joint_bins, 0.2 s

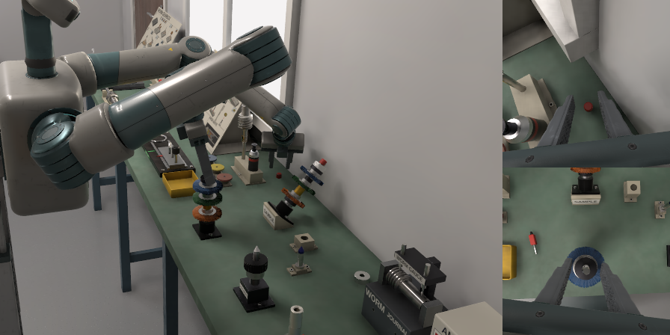R joints 119 13 -109 131 91 -71 125, 444 -17 1025, 26 -4 -97, -16 -99 0, 51. L joints 96 14 -122 71 -105 84 128, 773 238 899, 24 55 -80, 92 -39 0, 42. Torso joints 706. Base. Camera -14 -1385 1730, 35 83 -43, 93 -37 5

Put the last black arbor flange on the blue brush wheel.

128 128 128 128 128 128 128 127 128 128 128 128 128 128 128 84 128 128 128 128
